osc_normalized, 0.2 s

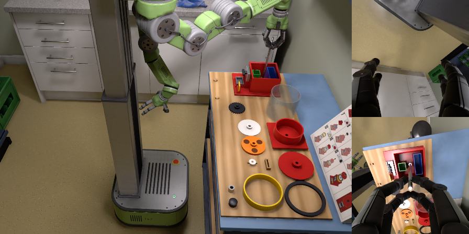R 573 153 1120, 0 0 -100, 99 -12 0, 4, tips 18 -10 147, 18 10 147, -18 5 145, -18 -5 145. L -2 258 590, -44 24 -87, -80 -55 25, 126, tips 18 74 147, 18 -74 147, -18 -74 147, -18 74 147. Base. Camera 177 -1184 1939, -2 71 -70, 100 4 1

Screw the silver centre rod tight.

[-0.043, 0.020, 0.000, -0.001, -0.002, -0.659, 1.00, 0.000, 0.000, 0.000, -0.006, -0.003, 0.000, 0.000, 0.000, 0.000, 0.000, 0.000, 0.000, 0.000, 0.000, 0.000, 0.000, 0.000, 0.000, -1.00, 0.000, 0.000, 0.000, 0.000, 0.000, 0.000, 0.000, 0.000, 0.000, 0.000, 0.000, 0.000, 0.000, 0.000, 0.000]
